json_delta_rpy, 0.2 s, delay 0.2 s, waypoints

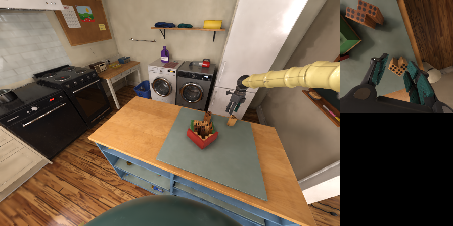R 915 -261 151, 0 0 -100, 71 -70 0, 51. Base. Camera 132 21 699, 74 20 -65, 26 -97 0

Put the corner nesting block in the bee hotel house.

{"arm": {"position": {"x": 25.0, "y": -23.1, "z": -12.7}, "rotation": {"roll": -0.1, "pitch": -0.4, "yaw": -16.5}}}
